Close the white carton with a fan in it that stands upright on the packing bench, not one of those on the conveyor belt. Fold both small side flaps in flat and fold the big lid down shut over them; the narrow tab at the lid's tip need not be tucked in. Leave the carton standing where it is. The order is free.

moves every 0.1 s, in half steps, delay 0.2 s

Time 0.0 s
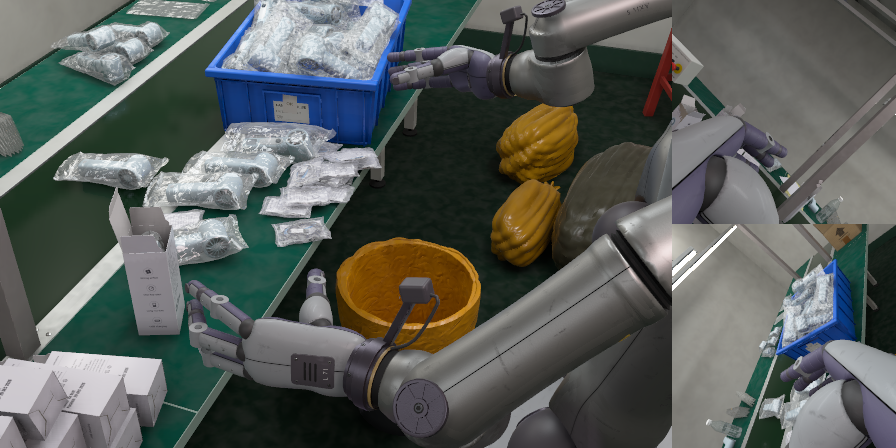C536 R520641546401513499503528596106t516488636i528615637m506616638r482616634 L477641418463514592593508536105t517512636i528385637m506384638r482384634

hold
Rm500498500
Rm500480500r501490502
Rm500458495r504459498
Rm500435476r506431479
Rm500440461r505430459
Rr503457463
Rr501481473
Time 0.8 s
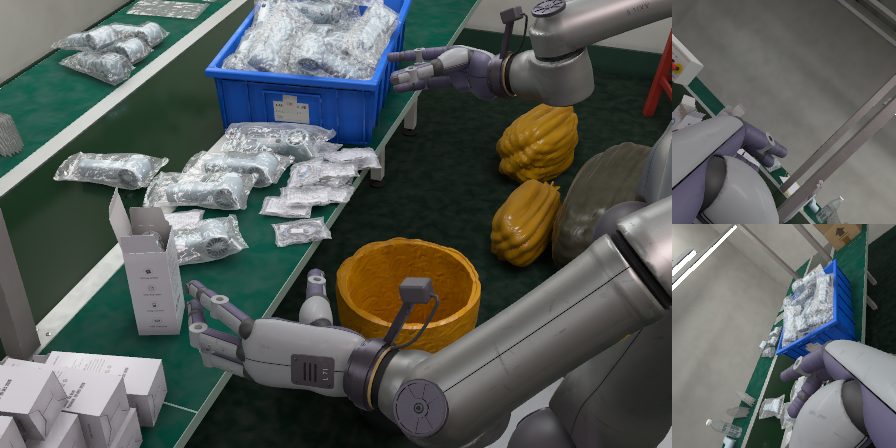C536 R520641545401513499503528596079t516488636i528615637m505551619r488550618 L477641418463514592593508536105t517512636i528385637m506384638r482384634

Rr500494486
Rm500499498
R486504496501498497500
R465508490502496493500
R441514485504494486500
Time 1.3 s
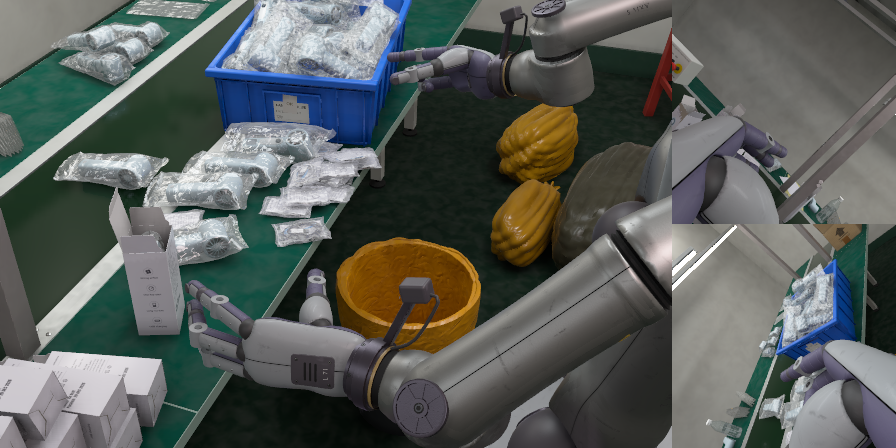C536 R518641545401515498502527596072t517488636i528615637m505537599r489531588 L477641418463514592593508536105t517512636i528385637m506384638r482384634

R422520478505492482500
R408524474507490481500
R408526474507490481500
R408528474506490479500
R411528475506490479500
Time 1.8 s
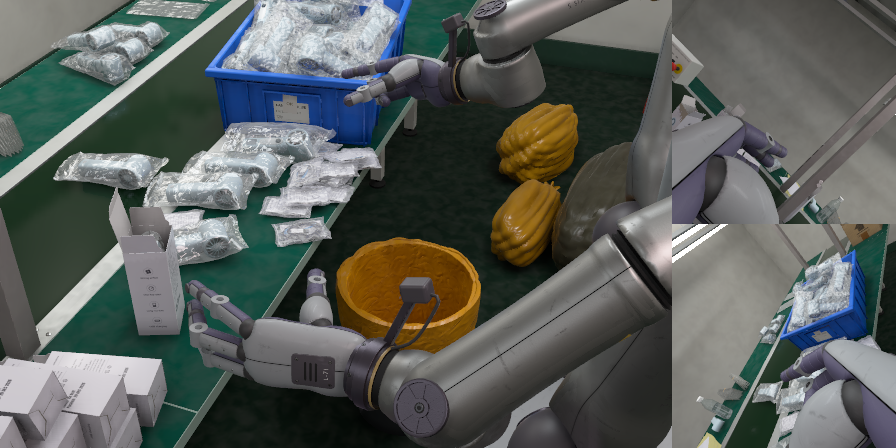C536 R496648538406532492499522598072t517488636i528615637m506537599r489531588 L477641418463514592593508536105t517512636i528385637m505384638r482384634

R411528475507490481500
R411530475507490481500
R413532475507490481500
R413534475507490481500
R413536475507488481500
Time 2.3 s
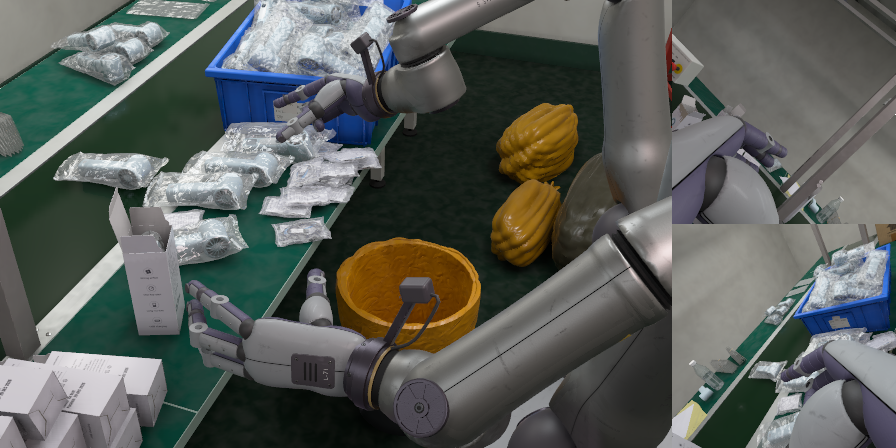C536 R473656532414549487494517598072t517488636i528615637m505537599r489531588 L477641418463514592593508536105t517512636i528385637m506384638r482384634

R413538475506488479500
R415542476506490479500
R418546477507490481500
R425548479505490484500
R436546482506492486500
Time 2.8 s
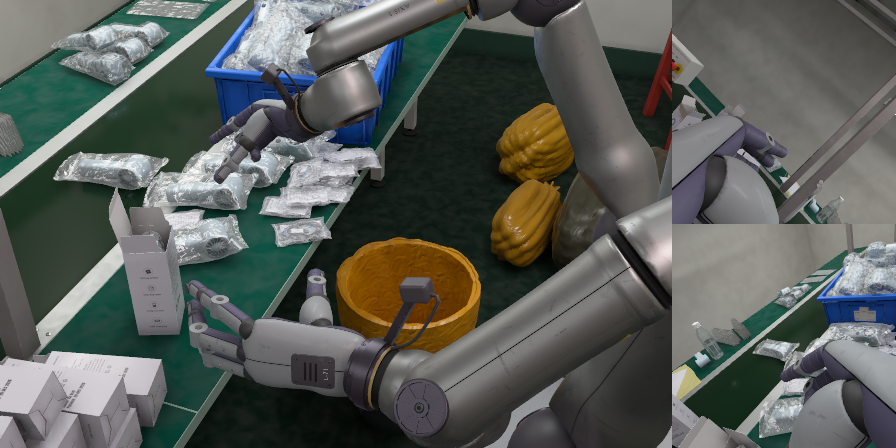C536 R450668525427566482487513598072t517488636i528615637m505537599r489531588 L477641418463514592593508536105t517512636i528385637m505384638r482384634

R450540486505494488500
R465530490501496491500
R482516495501496496500
R493506498
R500500500500500500500
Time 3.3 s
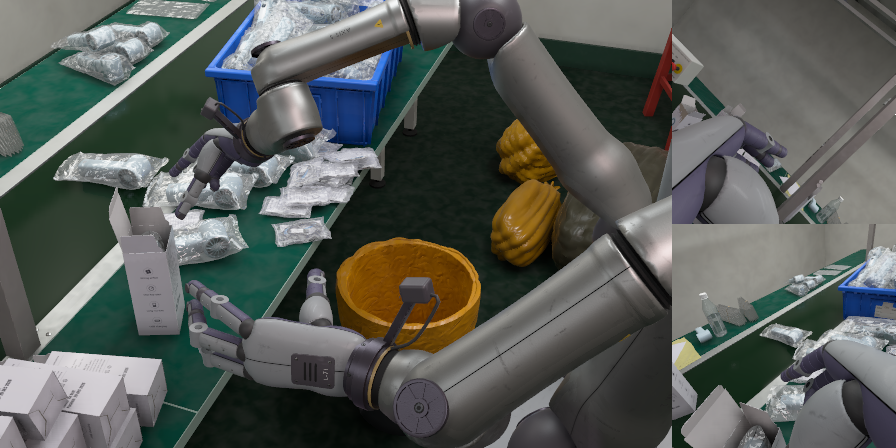C536 R438678522436574480483511598072t517488636i528615637m505537599r489531588 L477641418463514592593508536105t517512636i528385637m505384638r482384634

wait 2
R494506495500506500500
R484516488502512499500i500499500
R472530484501516497500t500505501i500495501
R462540486501518497500i499493501
R461540489500514500500t500508501i499493501
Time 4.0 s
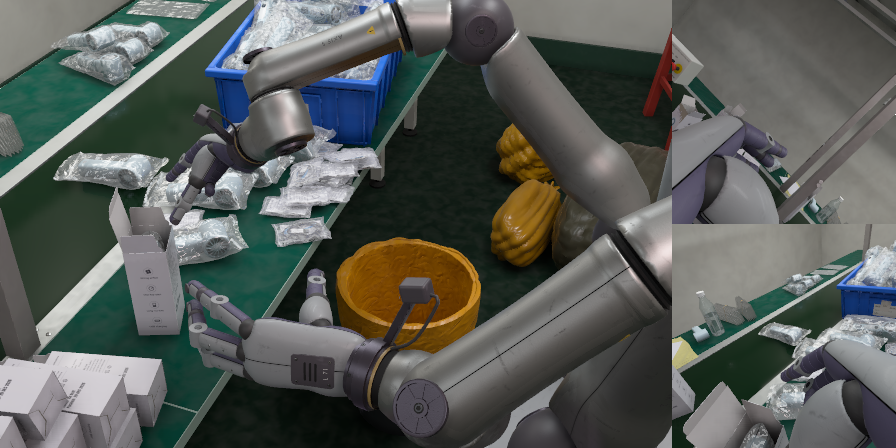C536 R435681520435574484488511599071t517488636i528614637m506537599r489531588 L477641418463514592593508536105t517512636i528385637m506384638r482384634

R464536492500508500500t500507500i500494500
R474524498t500511500i499491500
R485514498t500511500i499489500
R494506500t500512500i499489500
R496504501t500511500i499489500
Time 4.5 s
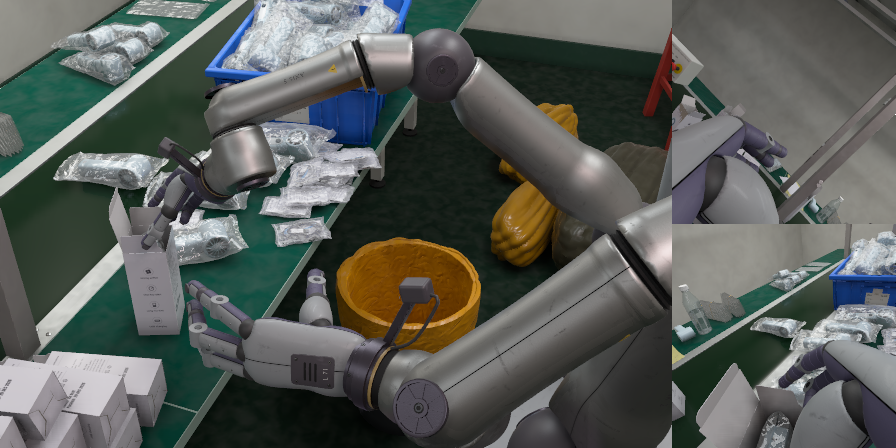C536 R426690518435575490497511599049t517503637i527600639m506537599r489531588 L477641418463514592593508536105t517512636i528385637m505384638r482384634

R498502501t500511500i499490500
R498504501t500510500i499489500
Rt500510500i499489500
R500504500t500509500i499488500
R500506500t500509500i499487500
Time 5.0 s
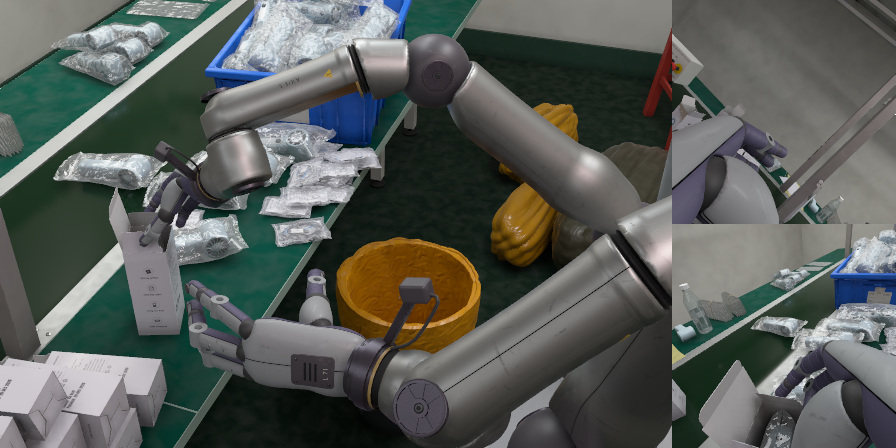C536 R426691519435575490497511599026t517518637i525584639m506537599r489531588 L477641418463514592593508536105t517512636i528385637m505384638r482384634

R500508500t500509500i500493500
R500510500t500499500i500497499
R499512498t501513497i499486495m500499497r500499497
R500510500t501515496i499484495m500498495r500498495
R500508500t500508498i499490498m500498495
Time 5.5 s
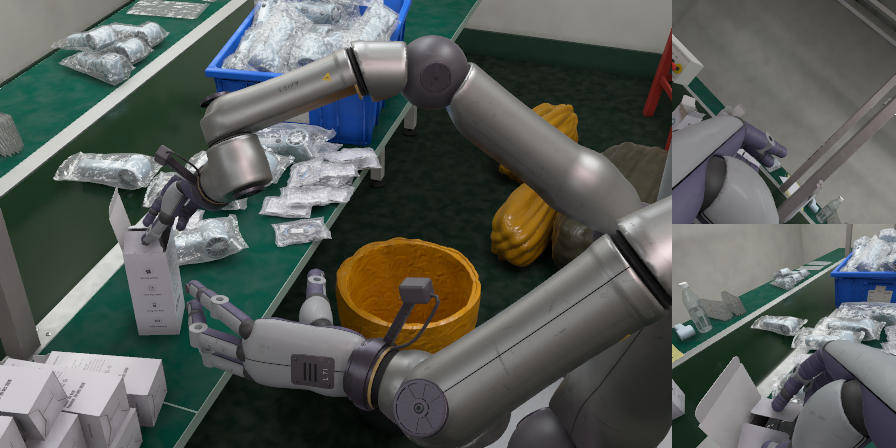C536 R426693519435575490497511599012t517526637i524573638m505537599r489531588 L477641418463514592593508536105t517512636i528385637m506384638r482384634

Ri500501501m500498495r500499495
Rt499495501i500507502m500498495r500499495
Rt499495502i501508502m500498495r500499495
Rm500498495r500499495
Rm500500496r500500497
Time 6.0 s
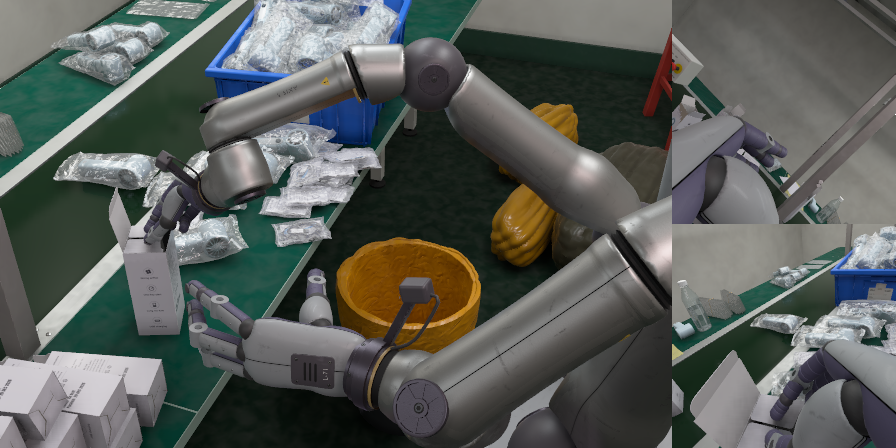C536 R426694519435575490497511599000t517535635i524565636m505533590r489529580 L477641418463514592593508536105t517512636i528385637m505384638r482384634

R500490500t499498501i500502501m500501499r500500499
R499472503t499496501i500504501m500502505r500501505
R495450504500502500500t500495501i501506501m500503510r500502510
R492434502m500503509r500502510
R485428500t500497500m500502507
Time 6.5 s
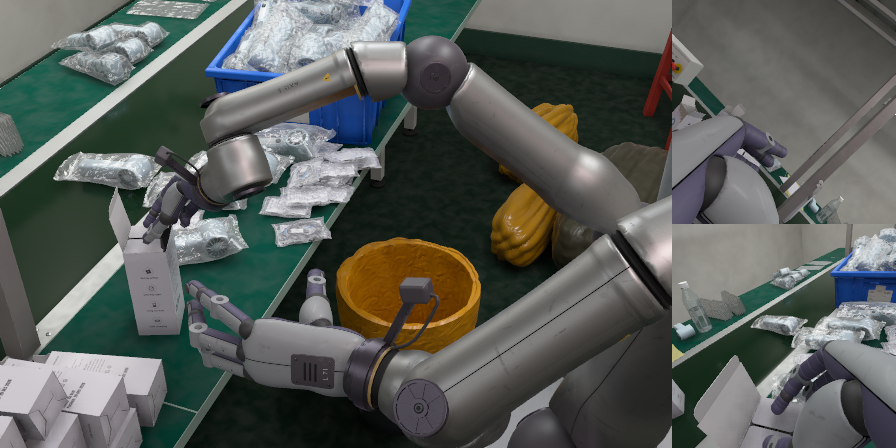C536 R425688519435575491498511599006t516530637i524571638m505534592r489529581 L477641418463514592593508536105t517512636i528385637m505384638r482384634

R477428501
R464446499i500501500
R451462498
R447488498
R449508499
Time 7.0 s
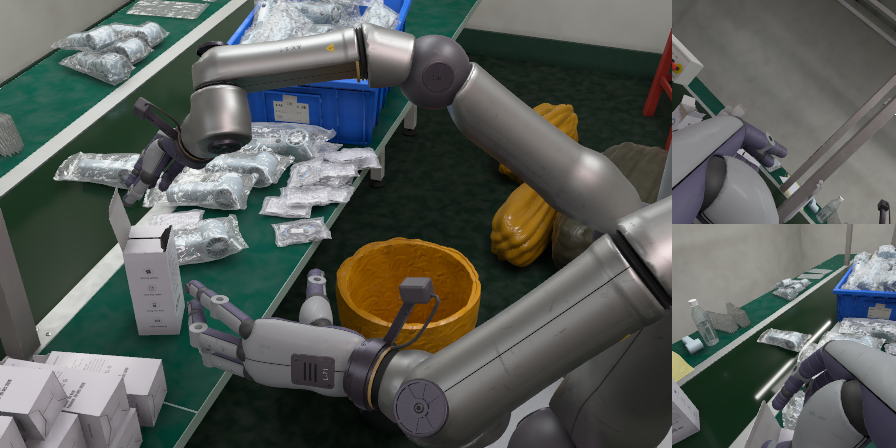C536 R419672519435575491498511599012t517527637i525575638m506536598r489530588 L477641418463514592593508536105t517512636i528385637m506384638r482384634

R463522501
R484528501
R507522502
R530512501
R547504502
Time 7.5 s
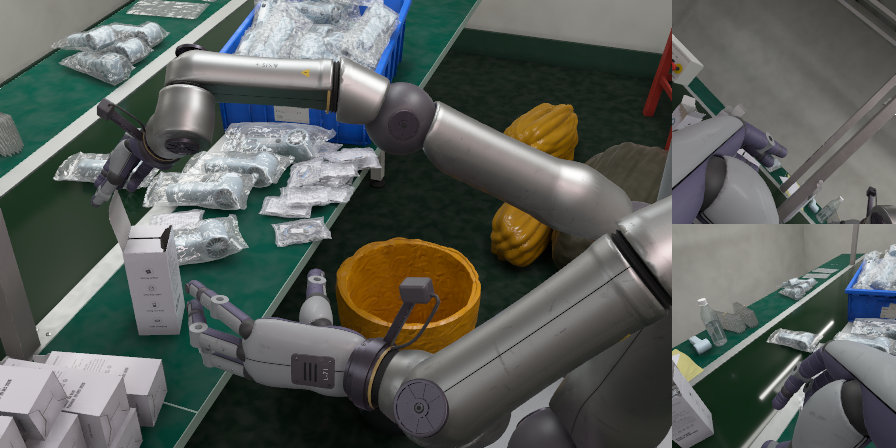C536 R410676519435575491498511599012t517527637i525575638m506536598r489530588 L477641418463514592593508536105t517512636i528385637m505384638r482384634

R552506501
R552514501
R549524502
R536532501
R523538501
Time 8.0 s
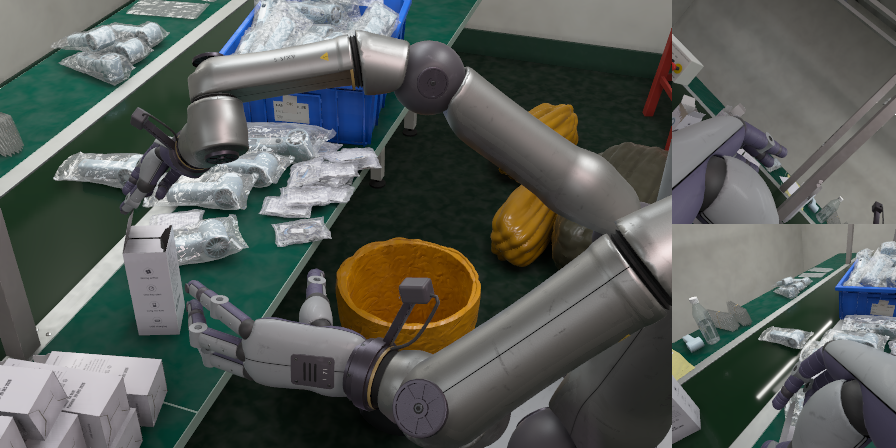C536 R423679519434575491498511599012t517527637i525575638m506536598r489530588 L477641418463514592593508536105t517512636i528385637m506384638r482384634

R515542502
R513540500
R508534500
R504528499
R500522500
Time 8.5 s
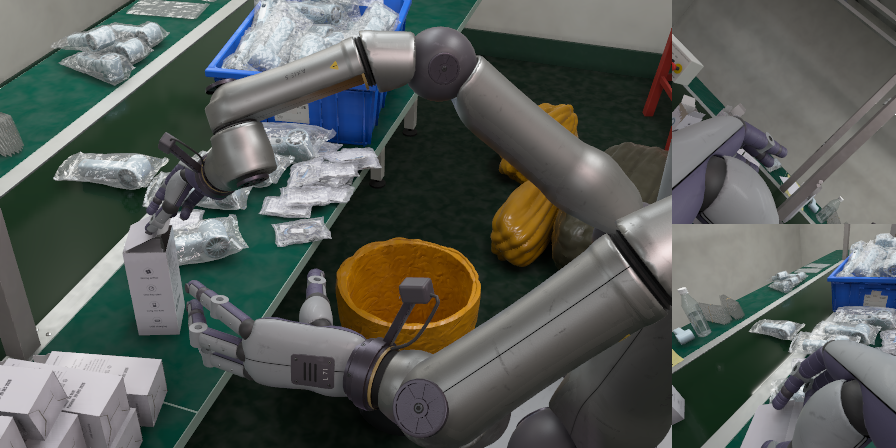C536 R428690519434575491498511599012t517527637i525575638m505536598r489530588 L477641418463514592593508536105t517512636i528385637m505384638r482384634

R498516501
R498508501
hold
hold
R500488500t499497500i500503500
R504470501500498500500
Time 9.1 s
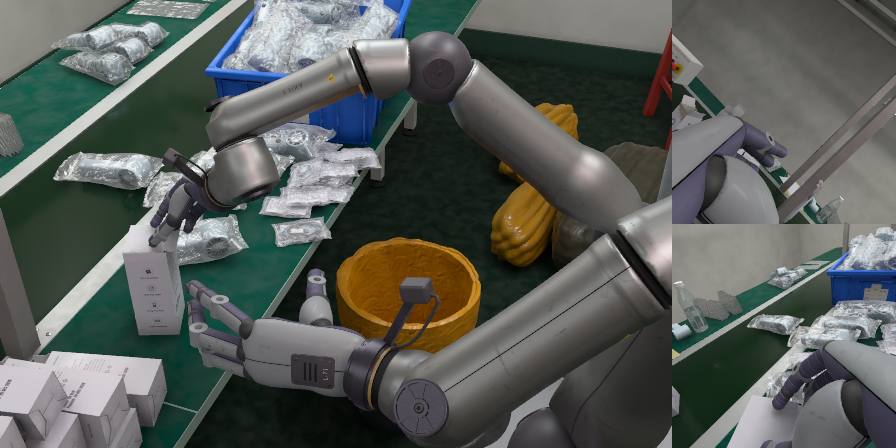C536 R428693519434575491498511599012t517527637i525575638m505536598r489530588 L477641418463514592593508536105t517512636i528385637m505384638r482384634

R515448502500496500500t500492500i501508500
R526436504500494500500t500488500i501512500
R540432509500494500500t500484500i501516500
R554436511500496500500t500482500i502517500
R557446510500496500500t500481500i502518500
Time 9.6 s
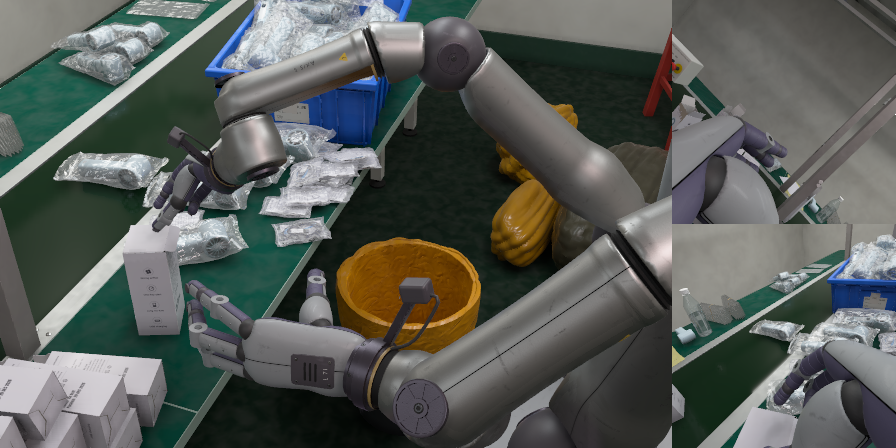C536 R434680520435575488494511599030t516515637i526588638m506536598r489530588 L477641418463514592593508536105t517512636i528385637m505384638r482384634

R555456510500496500500t500482500i501518500
R547468509499496498500t500484498i501512500
R533480506i501509499
R516490504t500495499
R504496501
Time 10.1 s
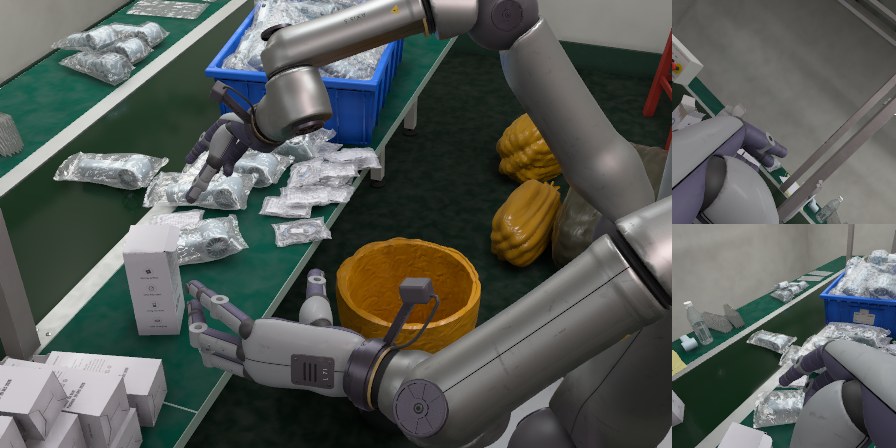C536 R447669522435575486491511599066t516491636i528611638m505536598r489530588 L477641418463514592593508536105t517512636i528385637m505384638r482384634

hold
hold
hold
hold
hold
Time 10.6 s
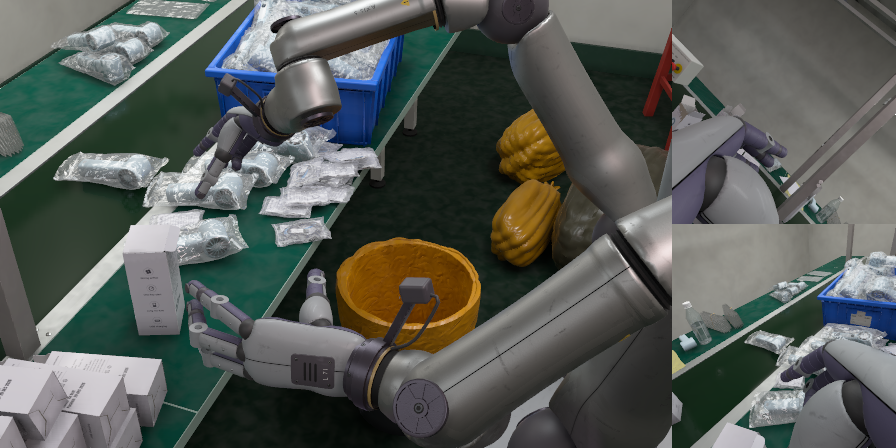C536 R448669522436575486491511599071t516487635i528614638m506536598r489530588 L477641418463514592593508536105t517512636i528385637m506384638r482384634

hold
hold
hold
hold
hold
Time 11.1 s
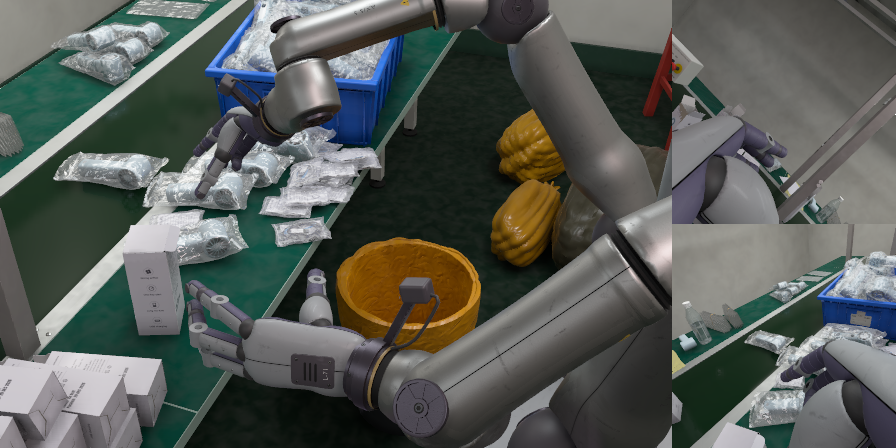C536 R448669522436575486491511599071t516487636i528614638m505536598r489530588 L477641418463514592593508536105t517512636i528385637m505384638r482384634

done
